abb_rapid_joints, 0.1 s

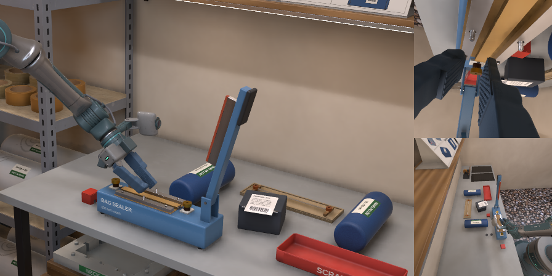R joints 33 19 118 -73 44 129, 395 -429 124, -7 -74 -66, 97 -20 12, 21. Torso joints 19. Base. Camera -1103 -1044 854, 90 27 -34, 31 -95 4
MoveAbsJ [32.6,18.6,118.4,-73.1,43.9,128.9], vmax, fine, tool0;
g_MoveTo 21.4;
Set_torso [19.0];
Set_base [0.0,0.0,0.0];

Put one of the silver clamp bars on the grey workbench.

MoveAbsJ [32.7,19.0,120.1,-77.9,44.9,137.0], vmax, fine, tool0;
